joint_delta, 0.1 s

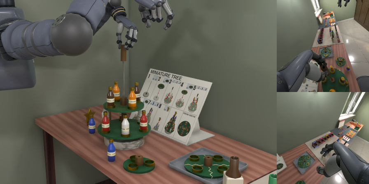R joints 106 73 -64 120 -104 103 -85, 476 -337 1334, 31 29 -90, 69 -72 0, 43, tips 14 18 124, 24 75 125, 6 76 125, -10 40 66, -22 39 60. L joints 68 30 -38 99 86 -92 14, 508 71 1214, -26 -21 -94, -63 78 0, 15, tips 15 -29 125, 24 -59 126, 6 -60 125, -10 -42 56, -22 -41 51. Torso joints 788. Base. Camera 34 -1324 1409, 35 90 -26, 93 -36 0

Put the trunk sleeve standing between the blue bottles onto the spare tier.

R500499500500500500500501t500500500i500500500m500500500r500500499l500500500 L465510496514486521486485t501485496i499507498m500508497r500500500l501500500
